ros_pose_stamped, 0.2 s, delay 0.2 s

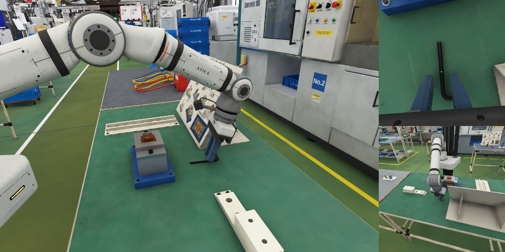R 631 318 26, -34 -6 -94, -16 99 0, 24. Base. Camera 598 -315 405, -4 91 -40, 100 2 -4
pose: {position: {x: 0.6311, y: 0.3183, z: 0.0259}, orientation: {x: 0.080, y: -0.982, z: 0.015, w: 0.173}}
gripper: {position: 0.0241}
base: {forward: 0.0000, left: 0.0000, turn_left: 0.000}

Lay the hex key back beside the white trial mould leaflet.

pose: {position: {x: 0.6340, y: 0.3190, z: 0.0936}, orientation: {x: 0.081, y: -0.994, z: 0.006, w: 0.076}}
gripper: {position: 0.0684}
